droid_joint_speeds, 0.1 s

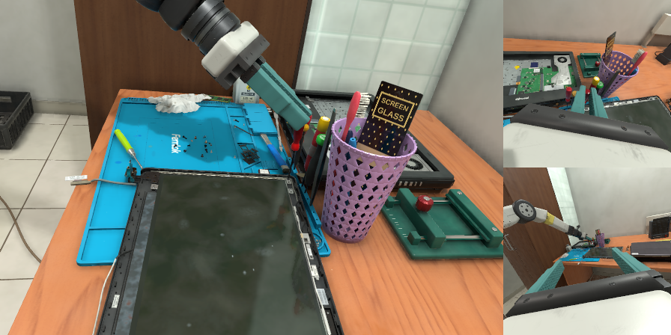R joints 18 40 1 123 87 77 14, 562 -24 256, 30 95 -7, 95 -30 1, 110. L joints 38 64 -6 55 82 12 -93, 802 687 118, 74 33 -58, 41 -91 -1, 11. Camera 1042 243 343, -48 69 -54, 77 62 12

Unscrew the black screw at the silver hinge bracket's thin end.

[0.00, 0.00, 0.00, 0.00, 0.00, 0.00, 0.00, 0.00, 0.24, -0.03, 1.00, 0.13, -0.30, -1.19, 0.04, 1.00]
